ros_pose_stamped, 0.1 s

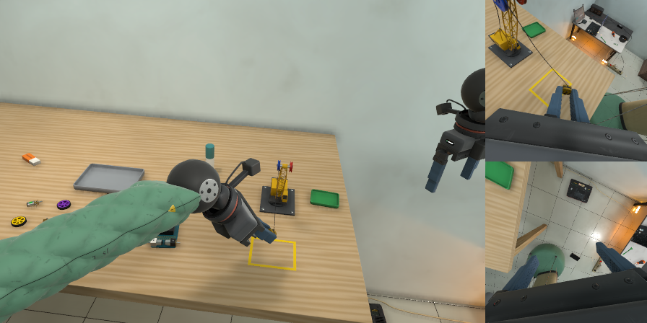R 544 -417 966, 0 0 -100, 0 -100 0, 110. L 622 5 908, -6 -70 -71, -100 9 0, 16. Camera 167 333 1425, 73 -42 -54, -47 -88 5
right_pose: {position: {x: 0.5443, y: -0.4170, z: 0.9655}, orientation: {x: -1.000, y: -0.001, z: 0.001, w: 0.001}}
right_gripper: {position: 0.1100}
left_pose: {position: {x: 0.6221, y: 0.0053, z: 0.9080}, orientation: {x: 0.625, y: -0.683, z: 0.256, w: 0.278}}
left_gripper: {position: 0.0158}

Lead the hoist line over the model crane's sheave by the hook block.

right_pose: {position: {x: 0.5443, y: -0.4170, z: 0.9654}, orientation: {x: -1.000, y: -0.001, z: 0.001, w: 0.001}}
left_pose: {position: {x: 0.6514, y: -0.0146, z: 0.8740}, orientation: {x: 0.601, y: -0.658, z: 0.309, w: 0.332}}
left_gripper: {position: 0.0002}
